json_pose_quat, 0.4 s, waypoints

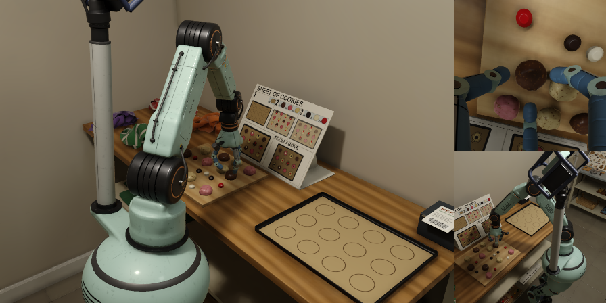R 395 237 62, -1 0 -100, 21 98 0, 53, tips 0 -35 146, 30 17 146, -30 17 146. Base. Camera -448 -835 797, 55 71 -44, 78 -62 -2
{"arm": {"position": [0.395, 0.237, 0.062], "rotation": [0.004, -0.104, -0.995, 0.002], "gripper": 0.053, "thumb": [0.000, -0.035, 0.146], "index": [0.030, 0.017, 0.146], "middle": [-0.030, 0.017, 0.146]}, "base": [0.000, 0.000, 0.000]}

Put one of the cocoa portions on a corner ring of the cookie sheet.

{"arm": {"position": [0.395, 0.237, 0.026], "gripper": 0.059, "thumb": [0.000, -0.038, 0.147], "index": [0.033, 0.019, 0.147], "middle": [-0.033, 0.019, 0.147]}}
